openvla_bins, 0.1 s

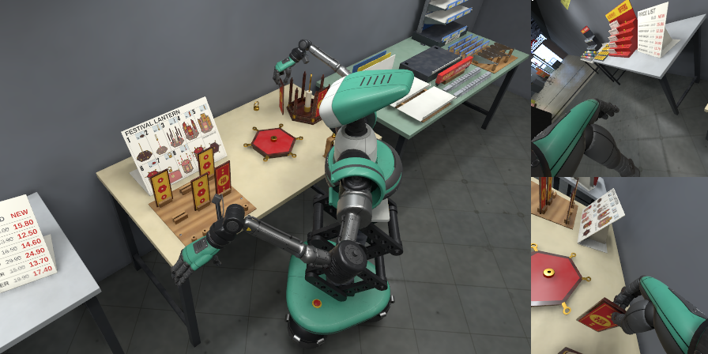R 82 -468 2081, -4 73 68, -99 8 -15, 2, tips 14 38 124, 24 54 125, 7 55 125, -10 43 56, -22 42 51. L -190 256 1157, -4 72 69, 94 -21 27, 96, tips 15 12 123, 21 -106 124, 4 -106 125, -13 -107 122, -28 -104 102. Base. Camera 1323, 3 -72 -69

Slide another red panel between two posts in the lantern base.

136 122 137 128 126 126 1 128 128 128 128 128 128 128 128 128 128 128 128 128 128 128 128 128 128 128 128 128 255 128 128 128 128 128 128 128 128 128 128 128 128 128 128 128 128 128 128
